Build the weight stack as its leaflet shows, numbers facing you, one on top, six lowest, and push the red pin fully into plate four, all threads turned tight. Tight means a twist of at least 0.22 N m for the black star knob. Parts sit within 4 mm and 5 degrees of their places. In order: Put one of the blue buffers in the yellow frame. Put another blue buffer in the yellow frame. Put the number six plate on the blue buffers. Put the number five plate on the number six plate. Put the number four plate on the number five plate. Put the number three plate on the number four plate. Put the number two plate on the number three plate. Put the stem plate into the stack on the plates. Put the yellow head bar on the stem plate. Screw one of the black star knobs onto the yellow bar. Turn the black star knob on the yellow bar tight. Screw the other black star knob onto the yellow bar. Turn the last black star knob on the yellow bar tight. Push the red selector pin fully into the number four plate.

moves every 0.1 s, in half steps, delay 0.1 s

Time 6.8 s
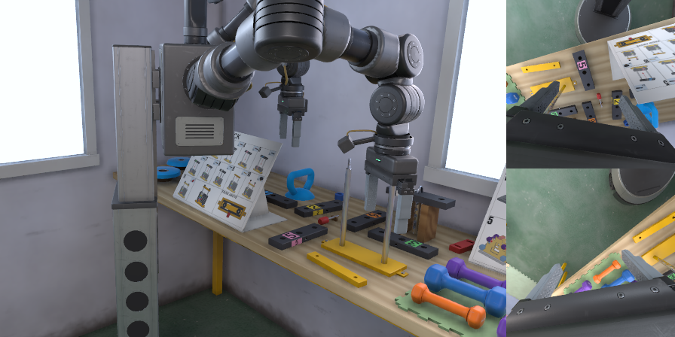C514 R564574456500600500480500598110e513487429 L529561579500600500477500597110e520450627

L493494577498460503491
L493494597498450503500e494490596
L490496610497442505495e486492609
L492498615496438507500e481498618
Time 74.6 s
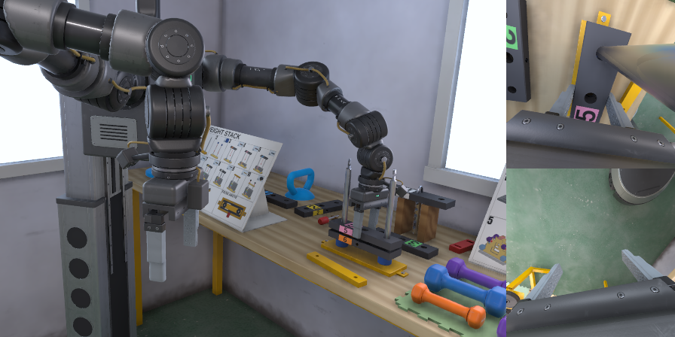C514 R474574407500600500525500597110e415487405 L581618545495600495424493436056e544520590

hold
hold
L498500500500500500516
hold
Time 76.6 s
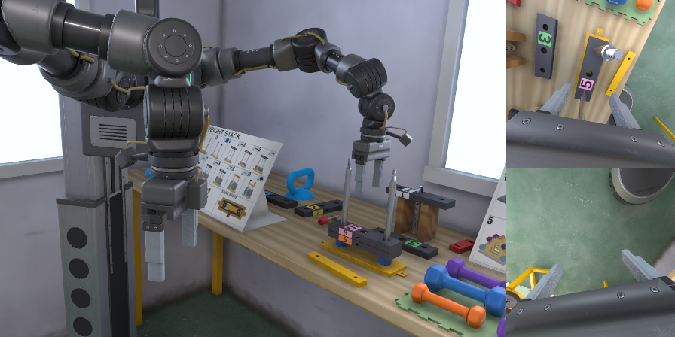C514 R473574407500600500525500597110e415487405 L580582545499600498429498429072e543495594

L493426520500438502503e489448521
L488436529498434502500e491448538
L483442537498432502500e493450552
L481454547498432502500e494456562
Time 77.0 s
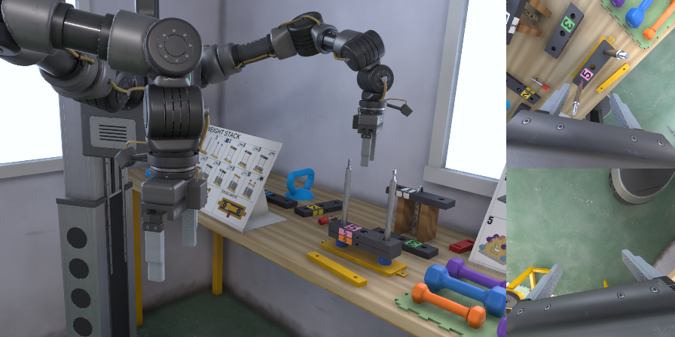C514 R473573407500600500525500597110e415487406 L579566549500600498465498406075e541484599

L478462553498432502500e493462570
L476472563498434500500e493466580
L471480570498434500500e490472586
L469486578498434500500e492484596
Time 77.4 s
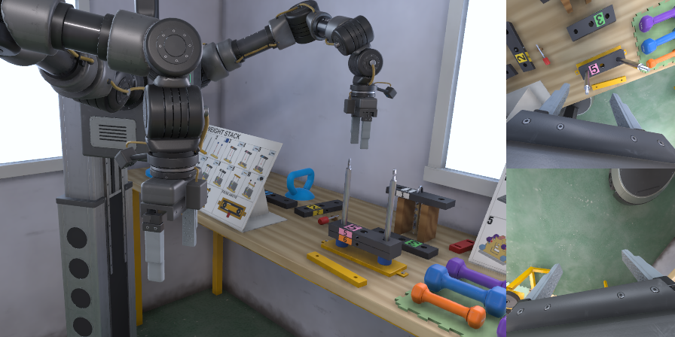C514 R473574407500600500525500597110e415488406 L574558560501600496513496401075e540476614

L466494584498434500500e490492596
L466498588498432500500e485494599
L466500588498434500500e478490593
L464498588498434500500e470486588
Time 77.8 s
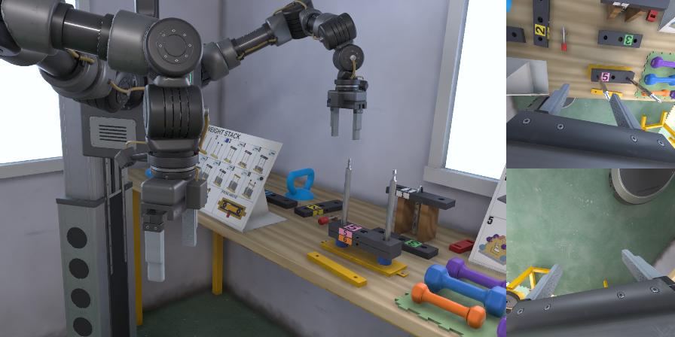C514 R473573407500600500525500597110e415488406 L568556577504600496558494419075e538473635

L464500590498434500503e468492586
L464500588498434498500
L464500590500432498500
L466500588500434500500e461498572
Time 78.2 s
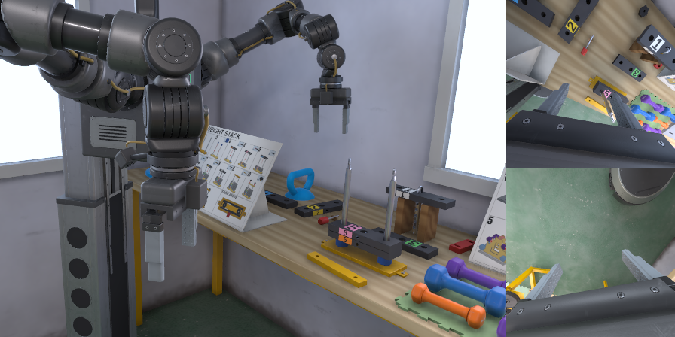C514 R473573407500600500525500597110e415488406 L561556596507600496589492455078e532472654

L468498584500438500500e456488563
L469498576500444498500e460496555
L471498568500448498500e466506554
L476500561500454500500e471510546
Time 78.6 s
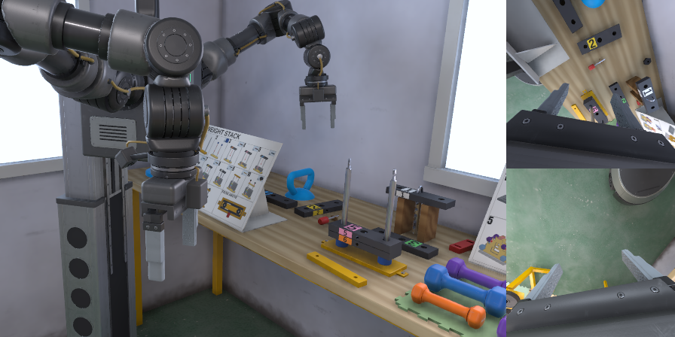C514 R473573408500600500525500597110e415487406 L554556614509600499600491498078e524472668

L480500553502462500500
L483500545502468500500
L486500535500474500500
L488500525500480500500e483500517
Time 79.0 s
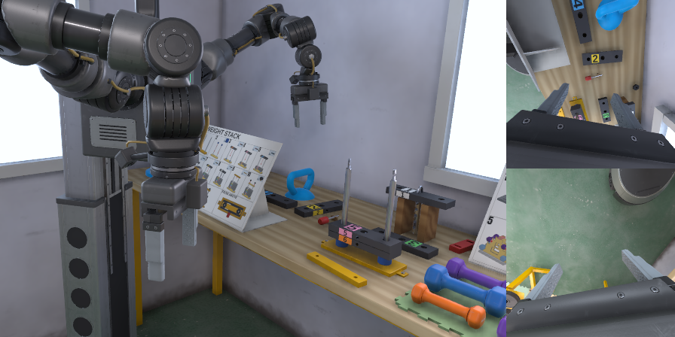C514 R473573408500600500525500597110e415487405 L550556625510599503596490527078e518474677

L491500519502486500500e487492507
L495498512e490488501
L498498504500498500500e492488499
L500500500
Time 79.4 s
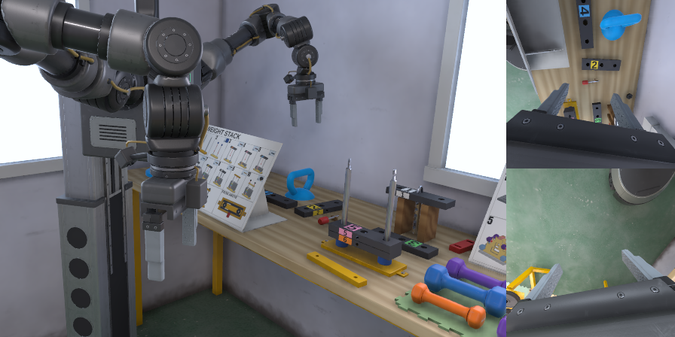C514 R473573408500600500525500597110e415487406 L548556630509599504592490537078e515473680

hold
hold
hold
hold
L502502498
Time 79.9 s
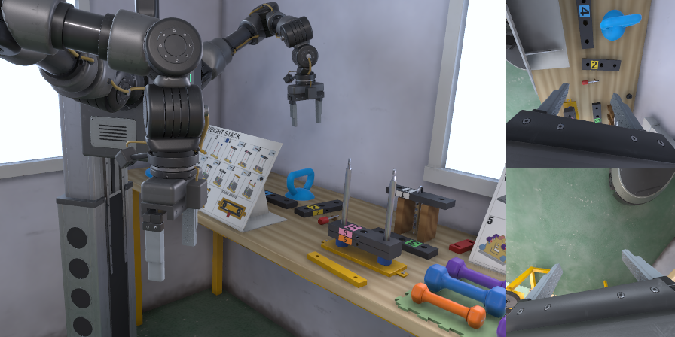C514 R473573408500600500525500597110e415487406 L548556630510599504592490537078e515472680

hold
hold
hold
hold
B500500509
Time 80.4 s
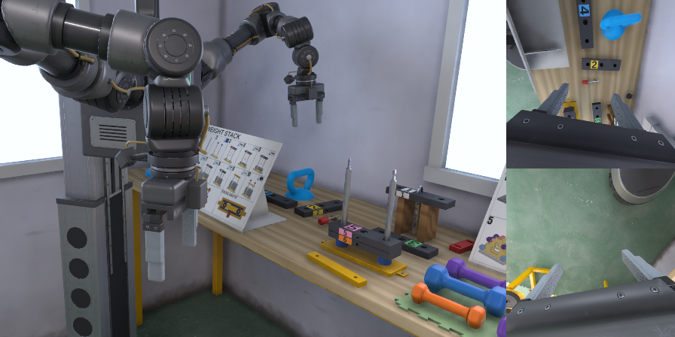C514 R473573407500600500525500597110e415487406 L548556630509599504592490537078e515472680

B500500524
R502500502 L500500504 B500500543
R504498504 B500500556
L499502506500498500500 B500500564
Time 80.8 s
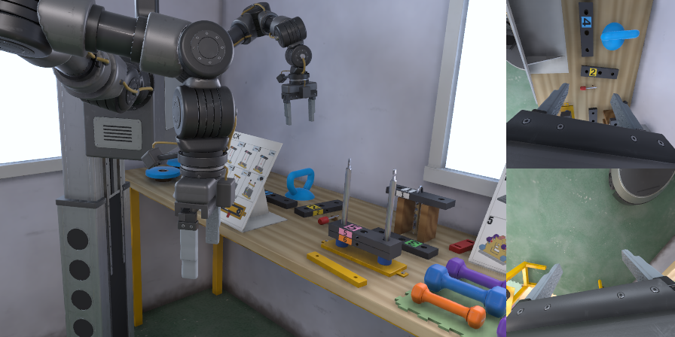C514 R487574412500600500516500599110e425488405 L542556640509599505589490545078e507472685

R502498502 B500500564
R500500500 B500500559
B500500546
L501498498 B500500531
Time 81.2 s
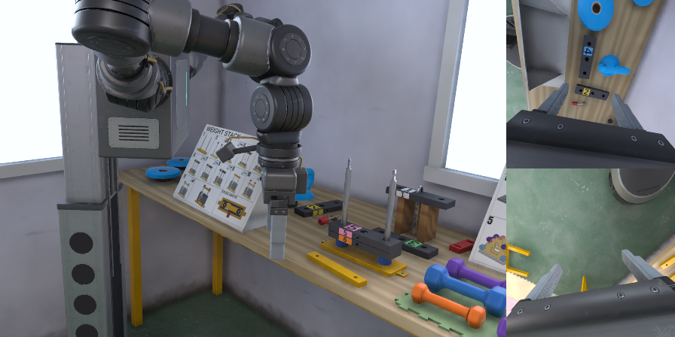C514 R513573427500600500498500600110e455487409 L526556661508599506578490561078e483472699

R497500497 B500500513
R495500496 L501500496500502500500
R497502497
hold
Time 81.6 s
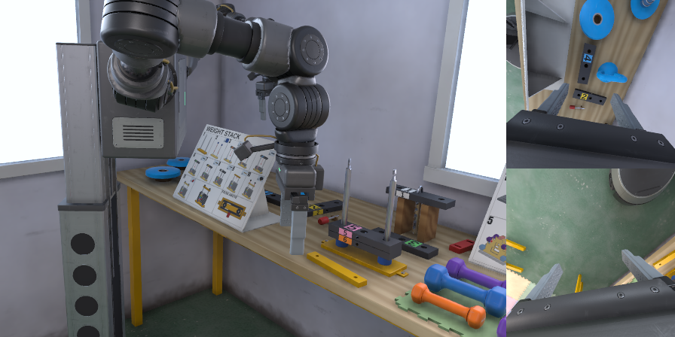C514 R518573431500600500494500600110e463487411 L522556665508599506576490564078e475472703

hold
L501500503
hold
hold
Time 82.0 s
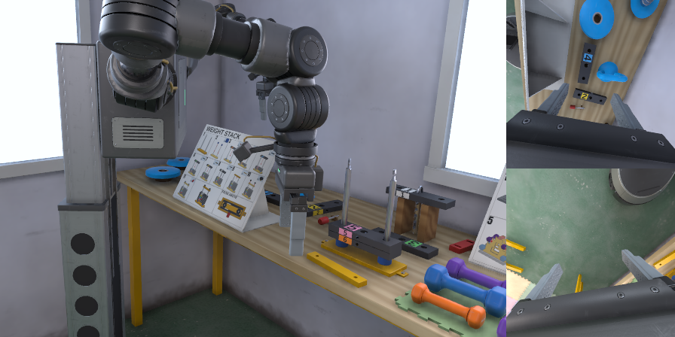C514 R518573430500600500494500600110e463488411 L522556665508599507577490563078e475472702

hold
L500510500
L500526500
L500550500
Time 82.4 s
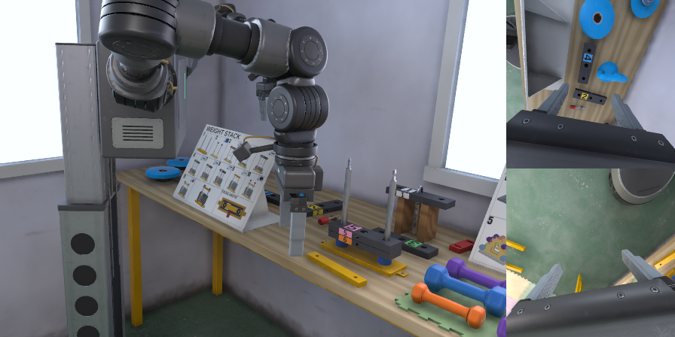C514 R518574430500600500494500600110e463487411 L522558665508599507577490564078e476473702

L498570499
L497588501
L498598499
L499596502
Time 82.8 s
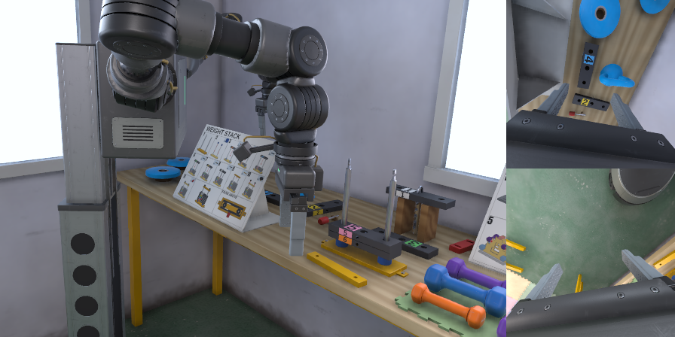C514 R518573430500600500494500600110e463487411 L522573665508599507577490563078e480480704

L499586502e528562507
L498574499e520560508
L498566499e516562508
L500556500e514550503
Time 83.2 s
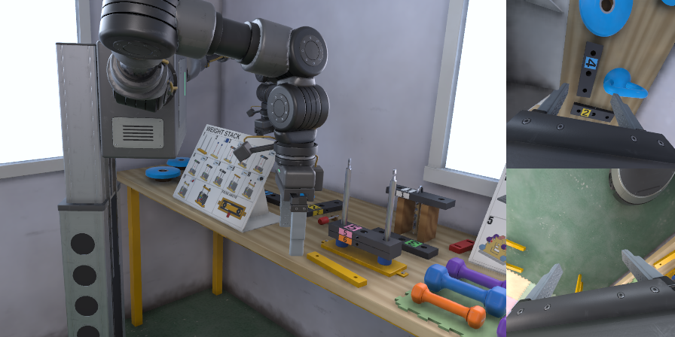C514 R518574430500600500494500600110e463487411 L522591665508599507576490564078e487493705

L500550500
L498540499
L498534499e506530502
L500526500e503532503
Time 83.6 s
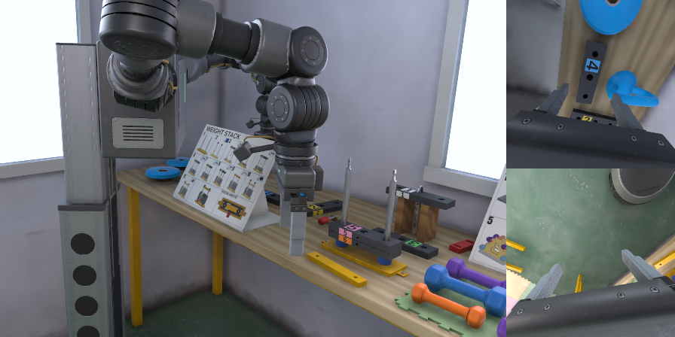C514 R518573430500600500494500600110e463488411 L522601665508599507576490564078e489501705

L500522500e500530504
L500516500
L500512500
L500508500
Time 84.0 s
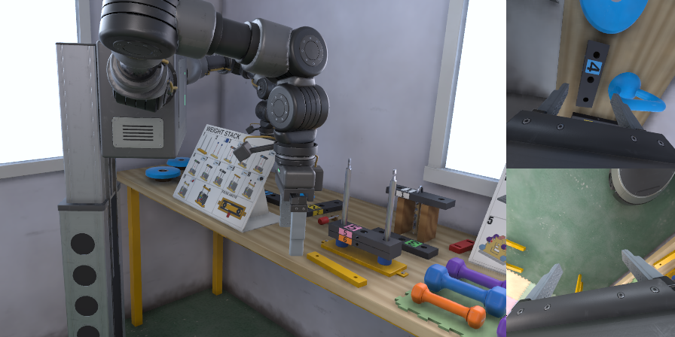C514 R518573430500600500494500600110e463487411 L522605665508599507576490564078e490507706

hold
hold
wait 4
L500508500
L500516500
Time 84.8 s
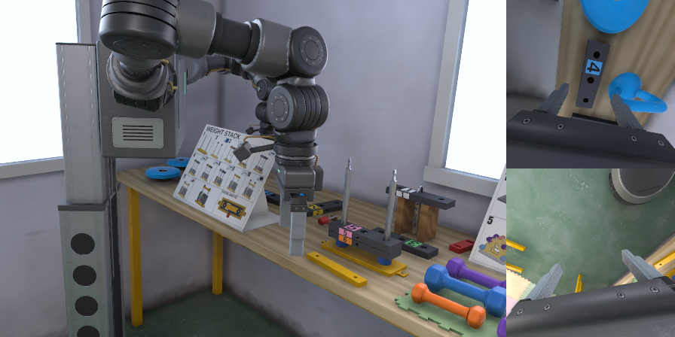C514 R518573430500600500494500600110e463487411 L522606665508599507576490564078e490508706

L500530500
L500542500
L502550501
L504550500e507544498
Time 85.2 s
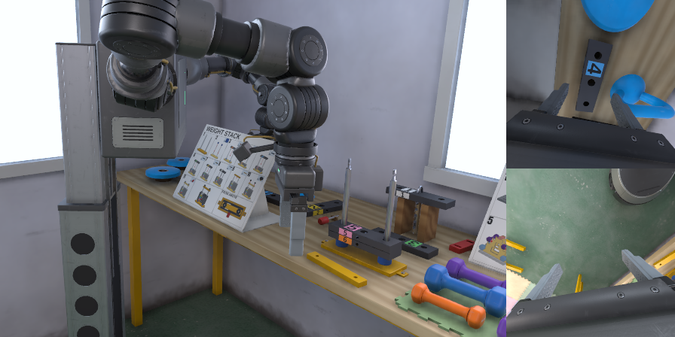C514 R518573430500600500494500600110e463487411 L522612665508599507576490564078e491512705

Re500502500 L509546499e506542496
L509542499
L509538499
L504540500
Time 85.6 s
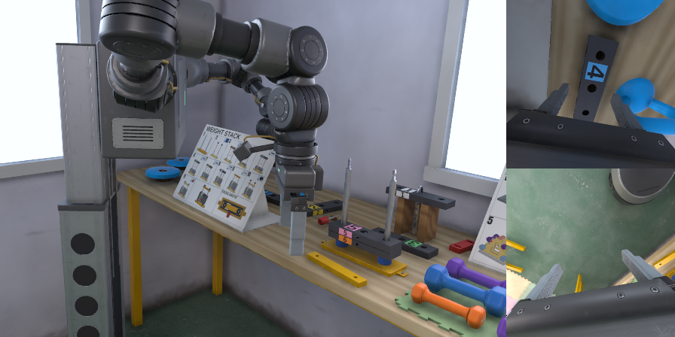C514 R518573430500600500494500600110e463488411 L524622665508599507576490564078e493519704

L502536501
L499534502
L500526500
L500516500500500500460
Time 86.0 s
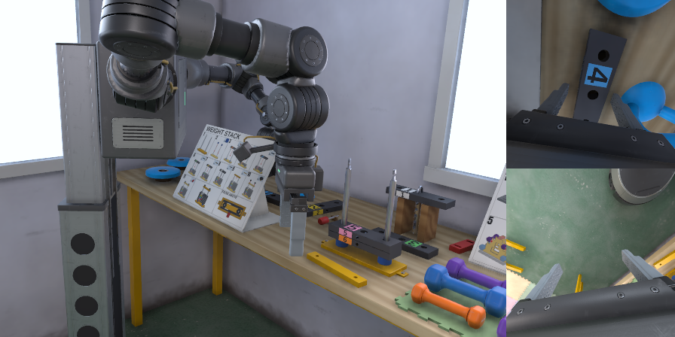C514 R518574430500600500494500600110e463488411 L524630665508599507576490564078e494525703

L500508500500500500460
L500504500500500500460
hold
hold
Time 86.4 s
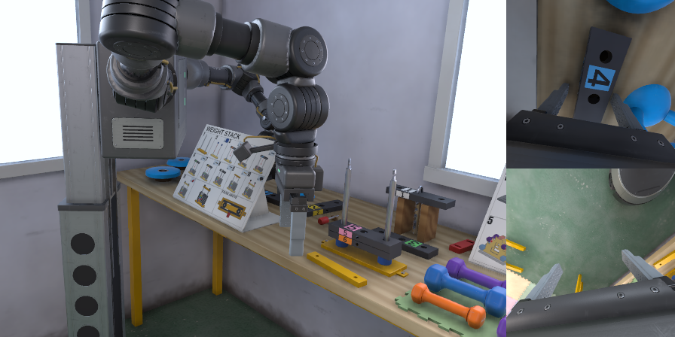C514 R518574430500600500494500600110e463488411 L524632665508599507576490564078e494526703

hold
L500498500500500500460
L495496496500500500460
L495492496500500500490
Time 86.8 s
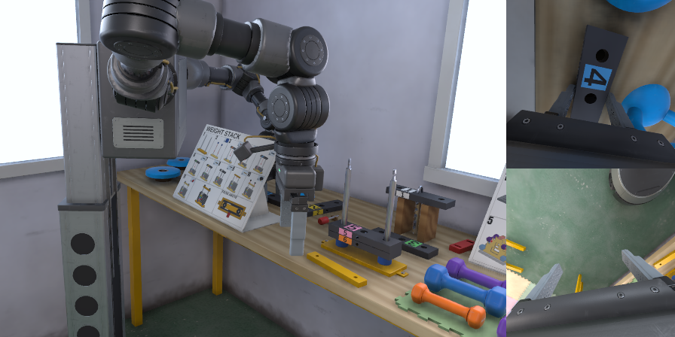C514 R518573431500600500494500600110e463488411 L525632665508599507576490564058e494526703

L493484495500500500490
L496472494501500498490
L496456494
L498442493
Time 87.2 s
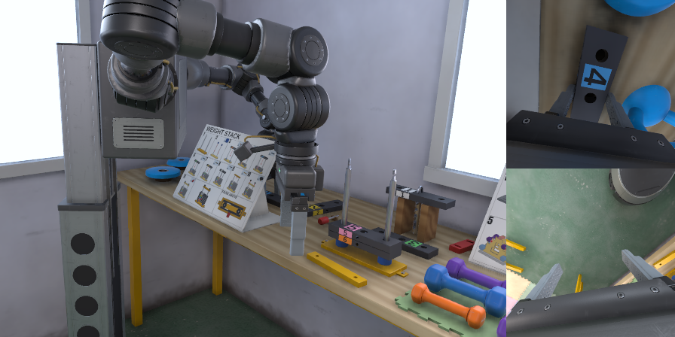C514 R518573431500600500494500600110e463488411 L523631664507600507576490564057e494525703

L498430495e494452509
L500412496500500500500
L498416499
L499432497
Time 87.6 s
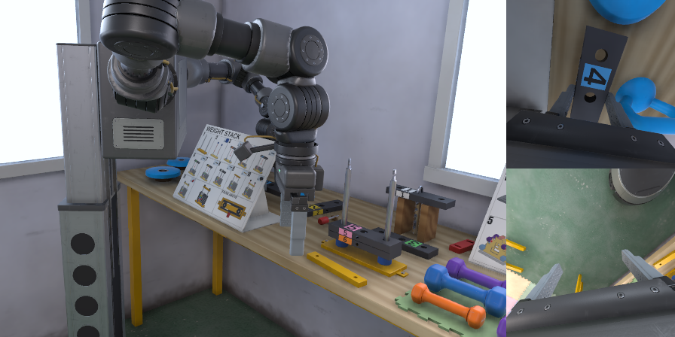C514 R518573431500600500494500600110e463488411 L523618664508599507576490564056e493517704

L498458499
L501474498
hold
hold
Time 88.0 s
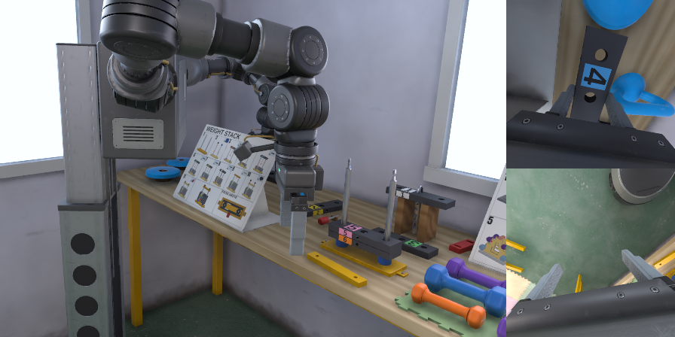C514 R518573431500600500494500600110e463488411 L523610664507599507576490564056e491512705

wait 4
L499488497
L497488497
hold
hold
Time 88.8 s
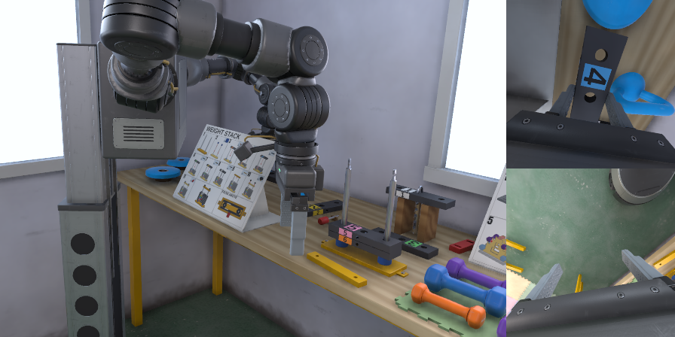C514 R518573431500600500494500600110e463488411 L523610663508599507576490564056e492512705

hold
L502482494
L506472485
L513456473
L516442459
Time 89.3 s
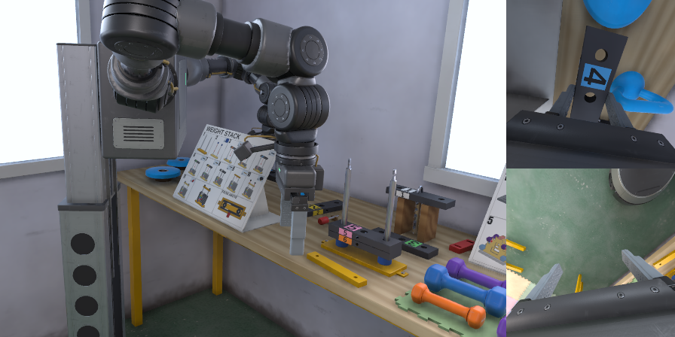C514 R518573431500600500494500600110e463488411 L524608663508599507576490564056e492511704

L525424447
L528416440e539434455
L532412435499496497500e539418444
L533414433498494499500e536424441
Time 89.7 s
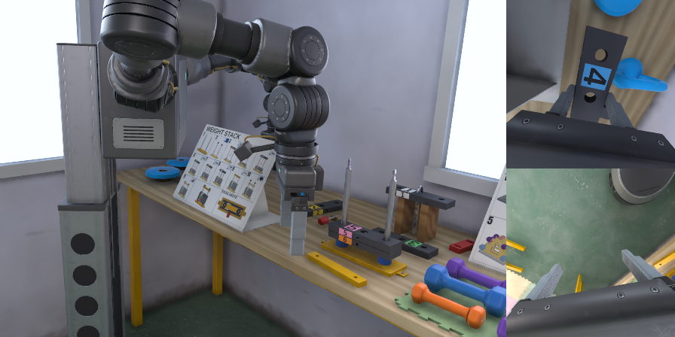C514 R518573431500600500494500600110e463488411 L528596653507600507576490564056e499502697

L533414431498490499500e532424435
L533420431498488499500e527422431
L536420430497486501500e525432430
L535422428497484501500e524448432
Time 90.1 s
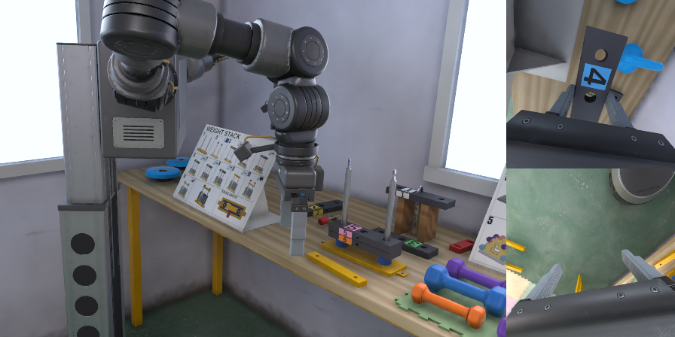C514 R518574431500600500494500600110e463488411 L535580639506600506571491569056e506487684

L535426428497480501500e519444430
L533434431497480501500e511440427
L531440437496480500500e508452436
L527446442496480500500e509468445
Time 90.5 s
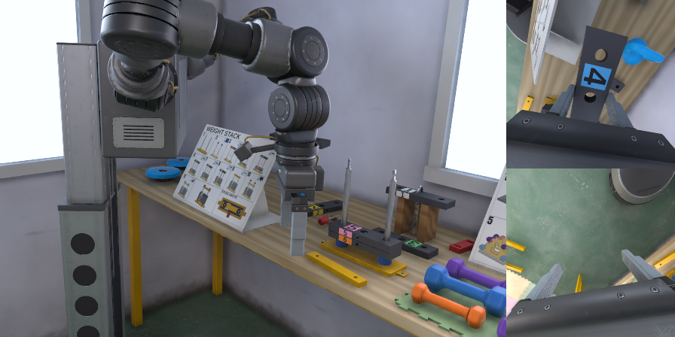C514 R518574430500600500494500600110e463488411 L542567624503600506561494579056e511475669

L522452449496480500500e509478454
L519458456496482499500e508482458
L517464464498486499500e505486465
L514468469498488499500e505490470
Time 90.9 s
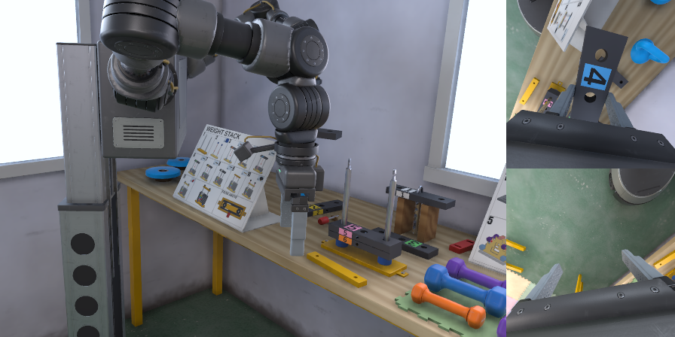C514 R518574430500600500494500600110e463488411 L548558613501600503549497587056e513471659

L510474476498490499500e502490477
L505478483498494499500e500490483
L501484492e499494491
Le500494496
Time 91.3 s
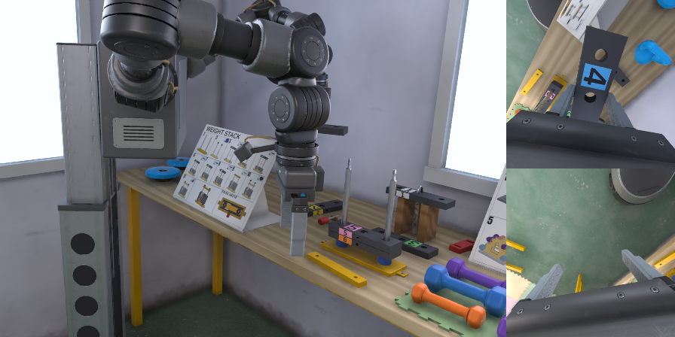C514 R518574430500600500494500600110e463488411 L550555607501600502543498590056e514469654

L498490499
hold
hold
B501500496
B505500485
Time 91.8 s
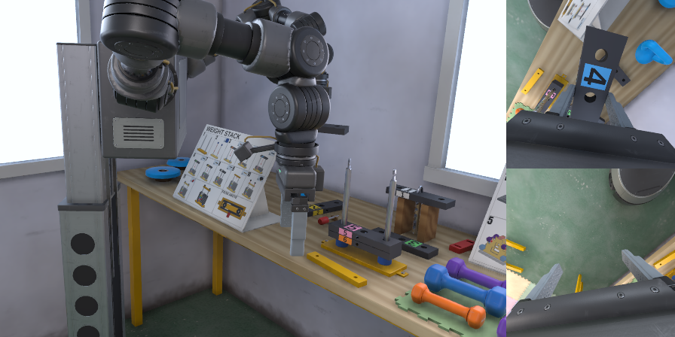C514 R518574430500600500494500600110e463488411 L551554607501600502543498590056e514469654

B511500469
R497502497 B517499453
L503490491 B521499442
R498502493 B524499435
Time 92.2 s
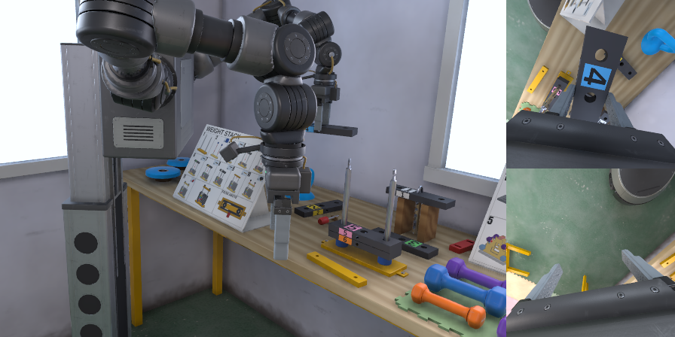C514 R510573424500600499502501600110e454488408 L558554597501600502550498587056e525469646

B525498431
B525498429
B524498434
B521499444
